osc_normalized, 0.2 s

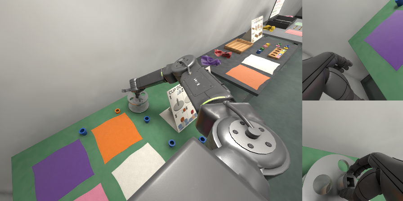R 626 -355 972, 2 -2 -100, 78 -62 2, 27, tips 15 18 105, 22 58 105, 7 58 105, -9 36 47, -18 35 43. L 370 432 1000, 0 0 -100, -100 0 0, 81, tips 13 10 103, 18 -89 104, 3 -90 105, -11 -90 102, -24 -88 86. Base. Head -40 48. Camera 116 -51 1567, 51 -43 -75, -64 -77 0

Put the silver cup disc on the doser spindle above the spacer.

[0.000, -0.001, -0.020, 0.000, 0.000, 0.000, 0.69, 0.000, 0.000, 0.000, 0.000, 0.000, 0.000, 0.000, 0.000, 0.000, 0.000, 0.000, 0.000, 0.000, 0.000, 0.000, 0.000, 0.000, 0.000, 0.000, 0.000, 0.000, -1.00, 0.000, 0.000, 0.000, 0.000, 0.000, 0.000, 0.000, 0.000, 0.000, 0.000, 0.000, 0.000, 0.000, 0.000, 0.000, 0.000, 0.000, 0.000, 0.000, 0.000]
